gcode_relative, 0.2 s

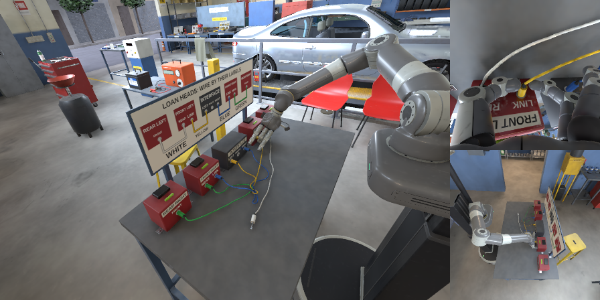R 630 -242 38, 38 19 -91, -3 98 20, 14, tips 0 -20 157, 30 114 165, 0 17 160, -30 117 164. Base. Camera 286 685 679, 44 -69 -58, -87 -49 -8

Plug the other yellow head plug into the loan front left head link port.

G91 G1 X0.0 Y0.0 Z0.0 A0.0 B0.0 C0.0 S28.3
M100 (thumb) 0.0 -2.9 1.1
M100 (index) 0.0 5.4 -4.0
M100 (middle) 0.0 1.9 -0.2
M100 (ring) 0.0 6.2 -6.2
